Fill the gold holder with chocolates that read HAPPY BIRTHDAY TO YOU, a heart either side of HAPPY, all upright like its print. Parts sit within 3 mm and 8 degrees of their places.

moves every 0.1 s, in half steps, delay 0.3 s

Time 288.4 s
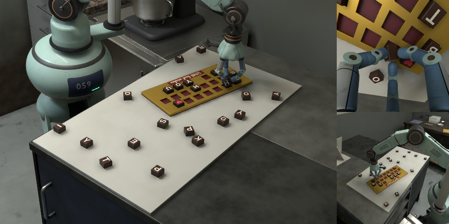C535 R554744664499600502579499562020t500482645i515508645m484509645e481641686

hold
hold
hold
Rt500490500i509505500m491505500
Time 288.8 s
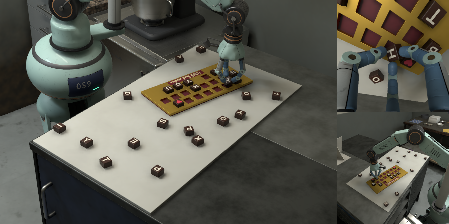C535 R554744664499600503579499562025t500479646i518510647m482510647e481641686

hold
hold
Ri503502500
hold
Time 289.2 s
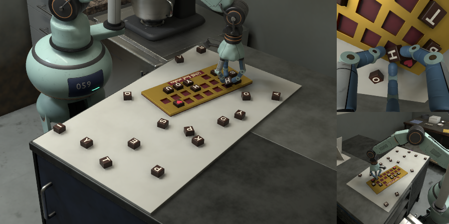C535 R554744664499600503579499562034t500475647i522512647m479512647e481641686

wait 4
R500496500
R500492500
R500490500
R500492500
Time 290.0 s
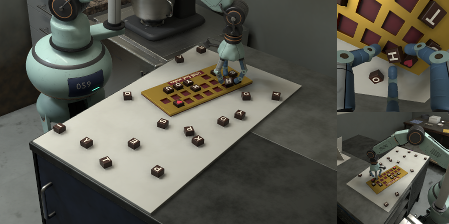C535 R554744664499600503579499562046t500469646i527515647m473515647e481641686

hold
R500498500
hold
hold
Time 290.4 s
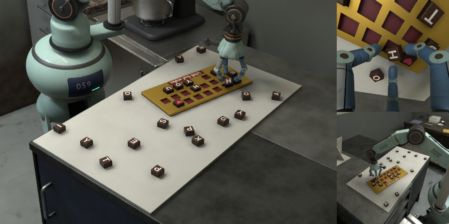C535 R554743664499600503579499562046t500469646i527515647m473515647e480640686

R500500500504506500500t500502500i497498499m504498499
R498502498510516501500t500504499i494496498m507496498
R495504492522536504500t500501500i497499499m503498499
R491506489533556505500t500504499i495497499m505497499
R489508487539566507500t500500501i502501501m498501501
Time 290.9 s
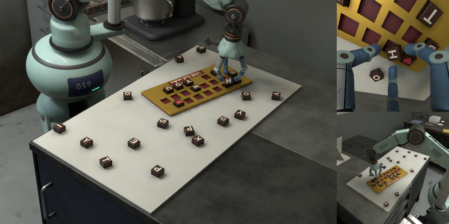C535 R554742665499600504580498560045t500470646i526515647m474515647e480640686

R491506487539562505500i502501501
R493504491528544504500
R496502494516526503500
hold
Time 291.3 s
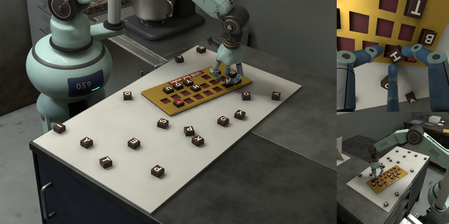C535 R552743663501597525596492527035t500473646i522512646m479512646e480644679

R500500500502502500500
hold
R500500500
R500502502
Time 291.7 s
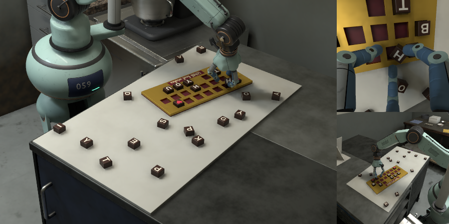C535 R551744662506592538600492503040t500472647i524514646m476514647e479646674

R502506504
R504510506
R505512508
R505514508
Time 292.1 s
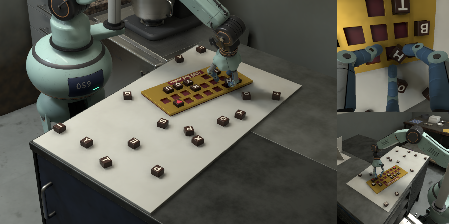C535 R551744662506592538600492503040t500472647i524514646m476514647e479646674

R504512504
R504508502
hold
hold
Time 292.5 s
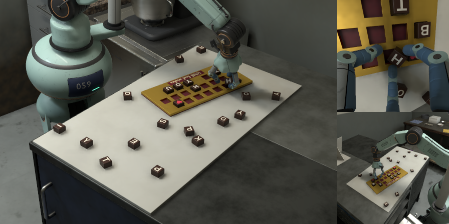C535 R552747664506592538600492503040t500472647i524514646m476514647e480647674

Rm498501501
Rm498502501
Rt500506500i496498500m503499501
R500502500
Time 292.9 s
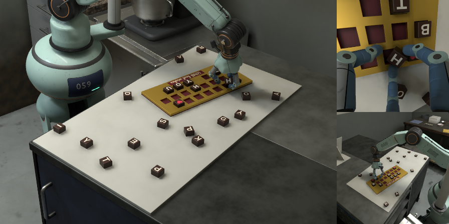C535 R553747664506592538600492503039t500472647i524514646m477513646e480648674

Rt500506499i496498500m503498500
Rt500501500i499500500m500499500
Rt500503498i495497498m504497498
R500502500t500503499m505497498
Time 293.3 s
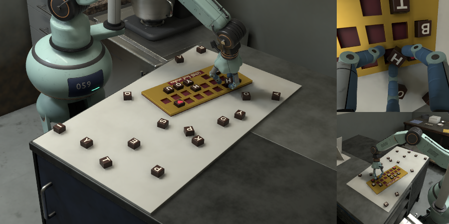C535 R553747664506592538600492503032t500477647i522513647m480512647e480648674

Rt500504499i494497498m506497498
hold
hold
R500496500
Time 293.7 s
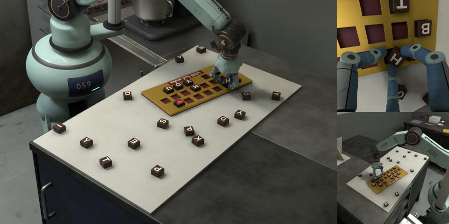C535 R553748664506592538600492503028t500480645i521511646m481511646e480648674

R500488500
R500480500
R500478500498498500500
R500482500492494501500
